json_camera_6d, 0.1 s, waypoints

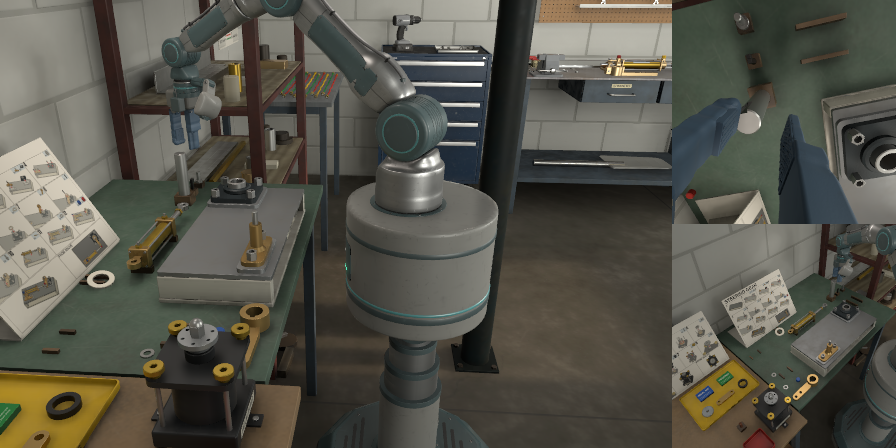R -399 -222 1563, 1 91 41, 84 22 -50, 44. Base. Camera 1441, 0 -91 -41
{"arm": {"position": [-0.399, -0.222, 1.563], "rotation": [0.548, -0.349, 0.761, 0.837, 0.216, -0.504], "gripper": 0.044}, "base": [0.000, 0.000, 0.000]}

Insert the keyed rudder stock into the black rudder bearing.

{"arm": {"position": [-0.419, -0.225, 1.571], "rotation": [0.144, -0.407, 0.902, 0.990, 0.051, -0.135], "gripper": 0.044}, "base": [0.000, 0.000, 0.001]}
